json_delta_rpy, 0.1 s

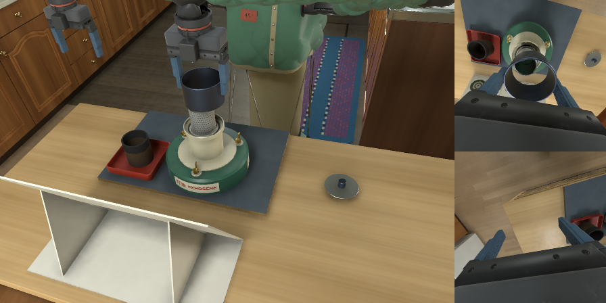R 653 -388 224, 0 0 -100, 0 100 0, 110. L 794 48 265, 0 1 -100, 0 100 1, 89. Camera 1367 335 663, -67 -29 -68, -34 94 -6

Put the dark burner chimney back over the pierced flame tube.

{"right": {"position": {"x": 0.0, "y": -0.1, "z": 0.0}}, "left": {"position": {"x": -0.7, "y": -1.9, "z": -0.8}, "grip": 0.72}}
